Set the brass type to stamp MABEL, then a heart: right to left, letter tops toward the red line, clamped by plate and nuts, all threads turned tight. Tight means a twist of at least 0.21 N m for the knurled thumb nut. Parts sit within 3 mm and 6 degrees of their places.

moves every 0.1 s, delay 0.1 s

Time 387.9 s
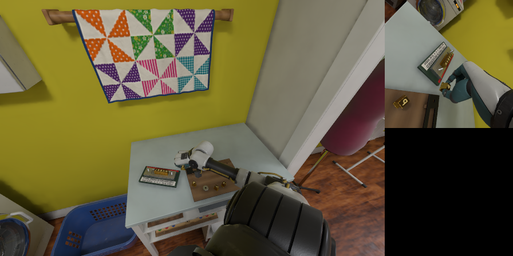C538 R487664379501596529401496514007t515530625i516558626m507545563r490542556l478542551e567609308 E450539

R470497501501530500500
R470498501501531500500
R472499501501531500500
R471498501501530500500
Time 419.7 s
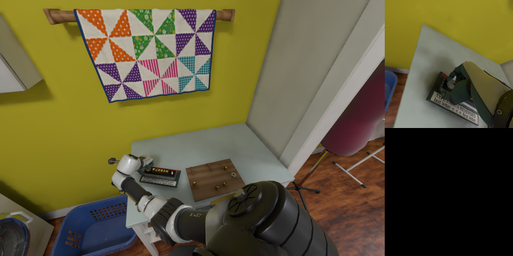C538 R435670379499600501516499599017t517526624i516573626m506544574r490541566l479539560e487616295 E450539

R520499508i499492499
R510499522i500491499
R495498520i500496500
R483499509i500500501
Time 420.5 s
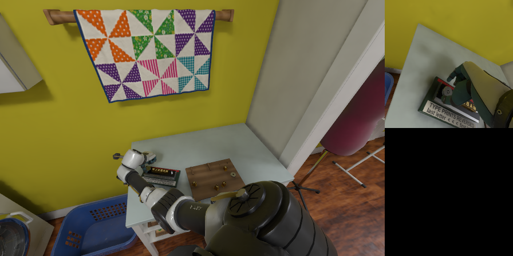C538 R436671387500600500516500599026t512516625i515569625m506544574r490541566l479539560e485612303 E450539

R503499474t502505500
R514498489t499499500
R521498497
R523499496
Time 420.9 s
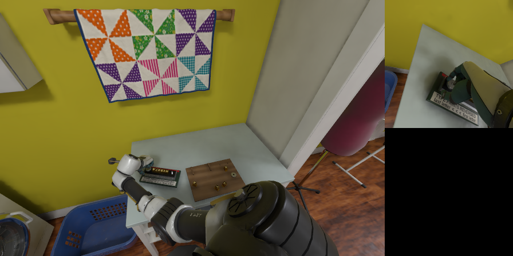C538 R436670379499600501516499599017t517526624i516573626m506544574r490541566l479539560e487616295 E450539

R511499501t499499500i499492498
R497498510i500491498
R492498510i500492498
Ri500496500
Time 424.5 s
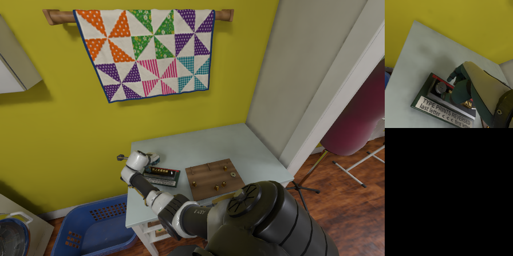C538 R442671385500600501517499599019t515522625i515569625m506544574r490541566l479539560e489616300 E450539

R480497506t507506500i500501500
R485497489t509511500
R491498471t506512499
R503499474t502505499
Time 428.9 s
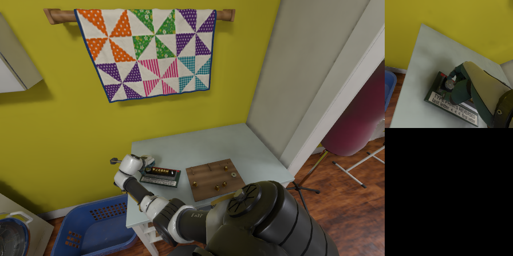C538 R438671380499600501516499599020t516525624i516576626m506544574r490541566l479539560e489617295 E450539

R511500522i499491499
R495497521
R483498509i499500500
R479498505t502505500i500501500
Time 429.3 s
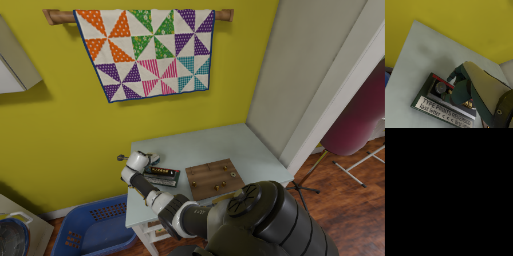C538 R441671386500600500517500599022t513519624i515569625m506544574r490541566l479539560e489616300 E450539

R482497507t505508500
R495497498t509511500
R506497486t513515500
R508498485t511516499
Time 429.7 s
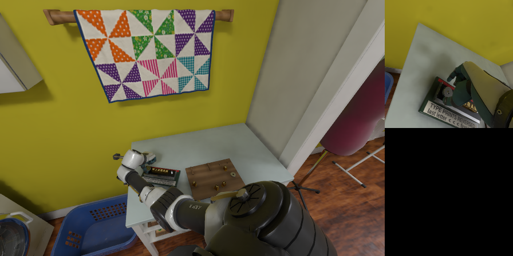C538 R437672386500600500516500599027t509515625i515569625m506544574r490541566l479539560e485613302 E450539

Rt505511498
R501497497
Rt500504499
Rt498502499
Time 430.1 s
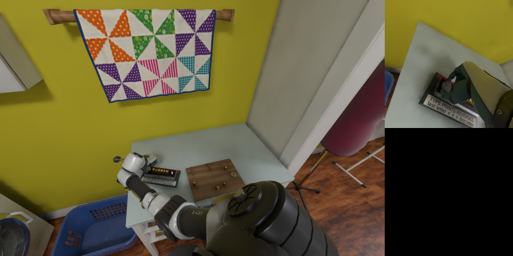C538 R439672383500600500517500599014t520528624i515569625m506544574r490541566l479539560e488616298 E450539

R501492500t497493500i500508500
R503481500t496491500
R513475499500501499500t496490500
R529477497499502498500
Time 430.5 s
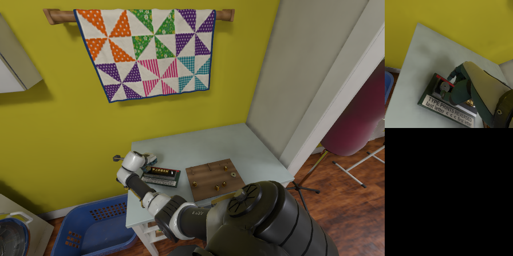C538 R439670383500600501517499599019t519525624i515573625m506544574r490541566l479539560e489617297 E450539

R543484496499503497500
R551492497499504496500
R554498497499504496500
R554500497499503496500
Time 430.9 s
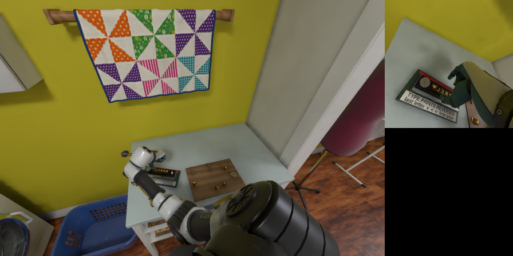C538 R455662382504600500521500598029t516517624i515577625m506544574r490541566l479539560e499622296 E450539

R554500497499503496500
R554500497499504496500
R554501497499504496500
R553501497499504495500
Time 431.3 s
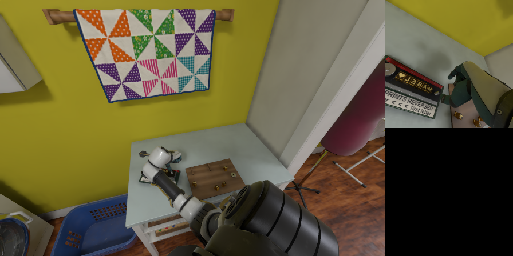C538 R477663381509600498525500597029t516517624i515577625m506544574r490541566l479539560e517627295 E450539

R553500497499504495500
R554500498499504496500
R554500498499504496500
R554501498499503496500
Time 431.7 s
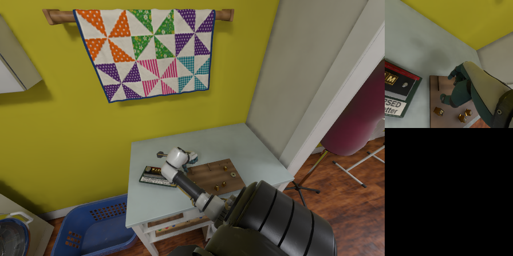C538 R500663380514599496531500595029t516517624i515577625m506544574r490541566l479539560e537626297 E450539

R553501497499503496500
R553500497499504496500
R553500498498504496500
R553500498498504496500
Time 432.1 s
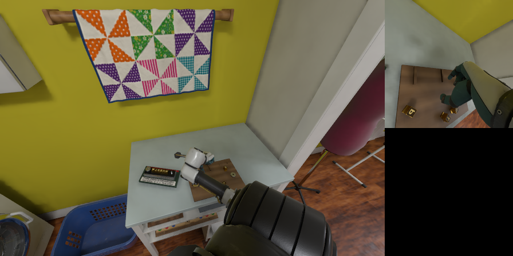C538 R522664379519598494535499594029t516517624i515577625m506544574r490541566l479539560e560618300 E450539

R553501498498504496500
R553501498499504496500
R552502498499503496500
R549503498498503496500
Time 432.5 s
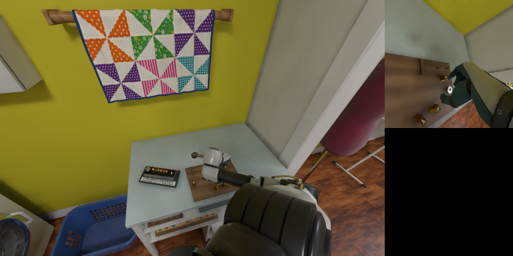C538 R544665378524597490540499591029t516517624i515577625m506544574r490541566l479539560e581599306 E450539

R537508499498503497500
R521514500
R507514499
R501507499
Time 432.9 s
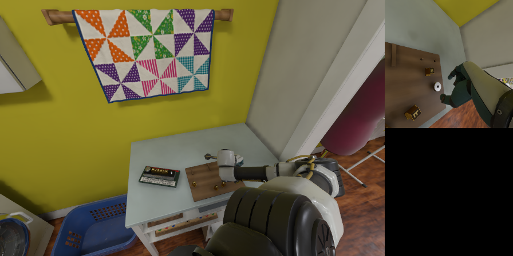C538 R560669377527595487544500590029t516517624i515577625m506544574r490541566l479539560e588585310 E450539

hold
hold
hold
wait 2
R497498500
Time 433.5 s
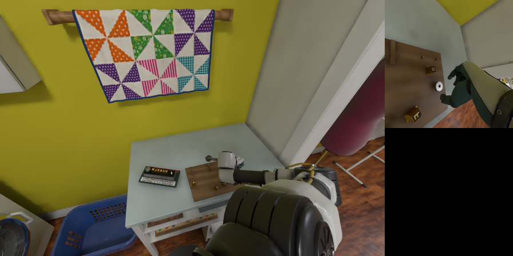C538 R561672377527595487544500590029t516517624i515577625m506544574r490541566l479539560e587589308 E450539

hold
hold
hold
R500506500t499505500i500496500
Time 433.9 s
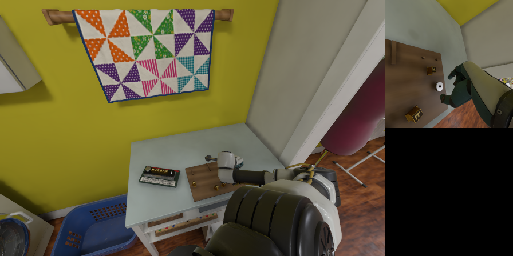C538 R560672378527595487544500590029t516517624i515577625m506544574r490541566l479539560e587589308 E450539

R500514500
R499517500i500496500
R498514500t500503500i500496500
R498509500t500503500i500496500
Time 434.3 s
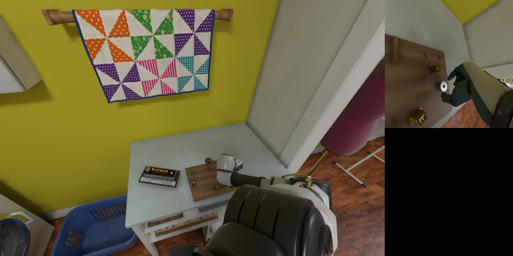C538 R561676378527595487544500590023t515521624i515574625m506544574r490541566l479539560e584597304 E450539

R499505499i500496500
Rt500503500i500496500
Rt500503500i500496500
Ri500496500
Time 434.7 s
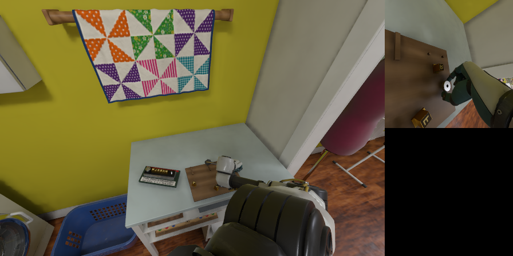C538 R561680378527595487544500590017t515524624i515569625m506544574r490541566l479539560e582601301 E450539

Rt500503500i500496500
Rt500503500i500496500
R499497500t500499500i500499500
R499487500t500503500i500496499r500500499
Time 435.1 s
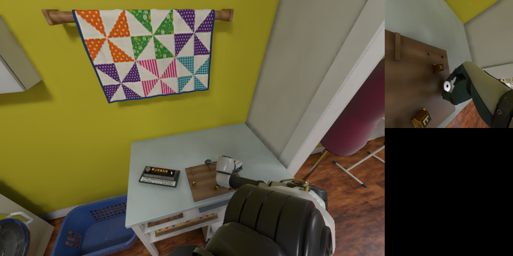C538 R561680378527595487544500590014t515526624i515566626m506544574r490541566l479539560e582601301 E450539

R496476500t501508498i501492497m500500497r500500497l500500498
R483469500500498499500t501511497i501489497l501500497
R468469499499497500500m500500497r500500497
R455477499499496500500t501511498m500500497r500500497l501501497
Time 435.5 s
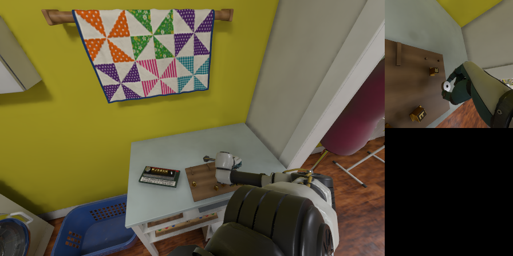C538 R556671378528595488542499591012t515527624i515564625m507544571r490540564l479539557e585593306 E450539

R448487499500495500500m500500497
R444494498500495500500m500500497r500500497l500500498
R443496498500495499500i502489497m500500497r500500497l500500498
R443496499500495499500
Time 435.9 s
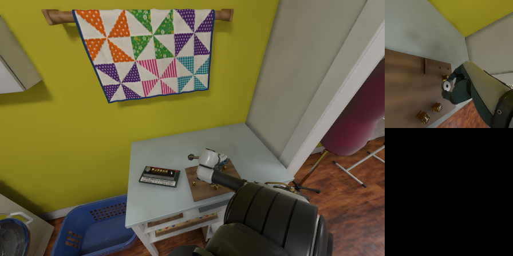C538 R536666377528595489536500593012t515528624i515565625m507544568r491540560l479539555e573608302 E450539

R444497499500495500500t500510497m500500497r499501497l500501498
R445496499500495500500
R445496498500495500500m500500497l500501498
R444496498500495500500
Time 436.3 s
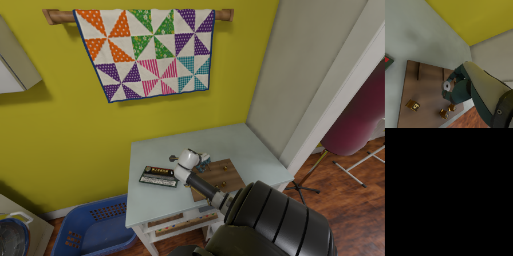C538 R513664377529595491529500596012t515527624i515565625m507544565r490541558l479540552e548624297 E450539

R445496498500495500500m500501498r500501499l500501499
R445496499500495500500
R446496499501495501500
R447496498501495501500r500501499
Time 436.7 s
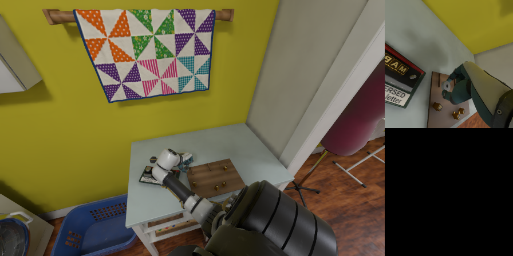C538 R491663377530595493523500597012t515527624i515565625m507545562r490542557l478541551e523627295 E450539

R451497498500495500500
R466503498500497500500
R480508498500498501500
R493507499
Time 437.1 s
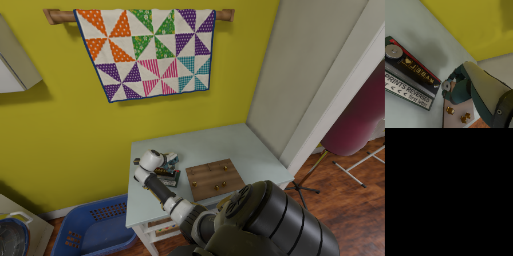C538 R474664377531595495517500599012t515527624i515565625m507545562r490543556l478541551e507625294 E450539

hold
hold
R500498498
hold
hold
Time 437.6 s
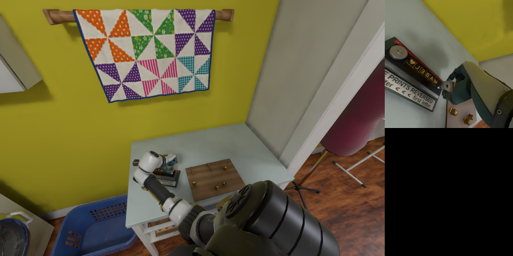C538 R473666377530595495516500599012t515527624i515565625m507545562r490543556l478541551e505625293 E450539

hold
R501498498
hold
hold
